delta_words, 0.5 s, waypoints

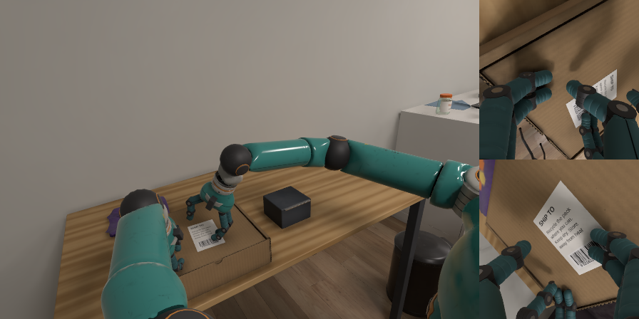R -137 442 612, -46 86 21, 80 50 -32, 68, tips 0 -42 146, 12 44 147, -12 43 147. L -195 458 521, 0 87 49, 1 -49 87, 16, tips 0 17 145, 12 -16 147, -12 -16 147. Base. Camera 1362, -3 39 92, 100 9 0

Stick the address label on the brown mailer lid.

R left 11 down 3 away 24 tipaway 0 close 1t500500500i500501500m500500501 L left 1 down 8 tipaway 0 open 8t500499500i500491503m500493502 B500500500
